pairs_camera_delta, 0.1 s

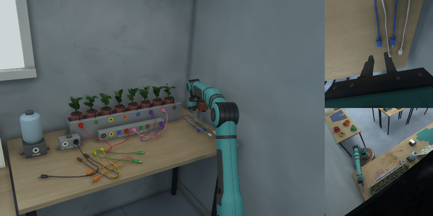R 238 74 1912, 13 99 10, 86 -16 48, 29. Camera 910, 5 -91 -40

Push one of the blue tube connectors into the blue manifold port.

position x=+7 y=+22 z=+9 rotation rx=+0.0 ry=+7.9 rz=+3.9
